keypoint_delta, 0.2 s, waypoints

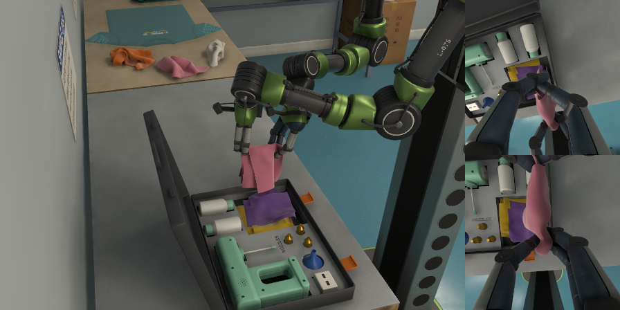R 123 709 1076, -35 93 -5, -29 -6 96, 0, tips 0 -7 146, 12 6 147, -12 5 148. L 24 684 1055, -9 100 -2, 9 3 100, 0, tips 0 -1 142, 12 2 146, -12 -12 145. Base. Camera 884, 0 56 83, 100 0 0

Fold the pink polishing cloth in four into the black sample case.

R511501462500499500500499500t500529482i500478488m500476487 L510501462500499500500499500t500481487i500518489m500512495 B500500500
